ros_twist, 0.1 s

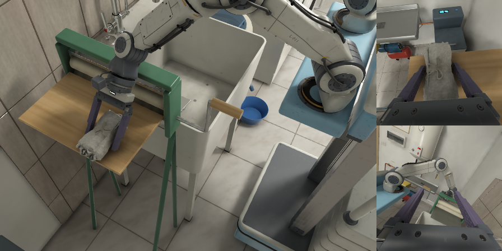R 596 -65 792, -16 98 -7, 93 17 32, 80. L 730 566 468, 1 67 -75, 100 0 1, 74. Camera 326 888 1185, 26 -53 -81, -87 -49 3

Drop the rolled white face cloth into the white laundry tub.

right_twist: {linear: {x: 0.000, y: 0.000, z: 0.000}, angular: {x: 0.00, y: 0.00, z: 0.00}}
right_gripper: {position: 0.080}
left_twist: {linear: {x: 0.002, y: 0.007, z: -0.005}, angular: {x: 0.00, y: 0.00, z: 0.00}}
left_gripper: {position: 0.034}
